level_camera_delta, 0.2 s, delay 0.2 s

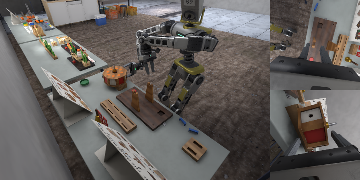R -103 718 1151, -77 0 -64, 0 -100 0, 105. L 96 517 830, 22 94 -26, -77 0 -64, 36. Base. Camera 800, -1 63 78, 100 1 0

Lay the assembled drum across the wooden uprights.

R467500474500502500500 L500500500500500500500 B500500500
